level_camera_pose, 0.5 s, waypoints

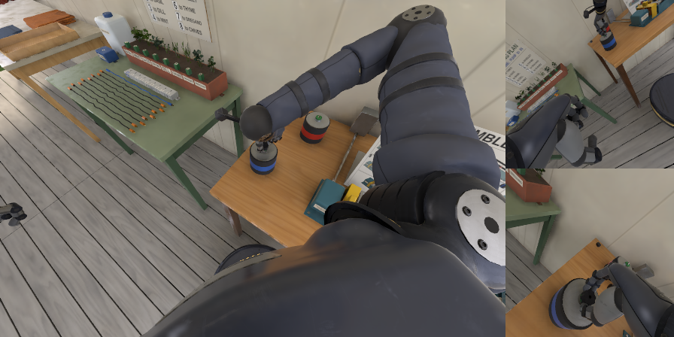R 37 448 370, 0 100 0, 40 0 92, 22, tips 14 26 124, 24 62 125, 7 65 125, -10 41 65, -21 39 59. L -508 366 67, 0 100 0, -57 0 -82, 21, tips 17 -22 106, 17 -73 107, 6 -43 74, -10 -40 66, -22 -39 59. Base. Camera 1407, 0 85 52, 100 0 0
R509612342500600500540500592022t500500500i500500500m500500500r500500500l500500500 L373592267500600500443500418021t500500500i500500500m500500500r500500500l500500500 B500500500

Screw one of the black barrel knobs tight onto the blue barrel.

R509613342500600499576500565004t505528490i498486495m499486494r499500495l501500496 L373592267500600500443500418022t499501500i500499500
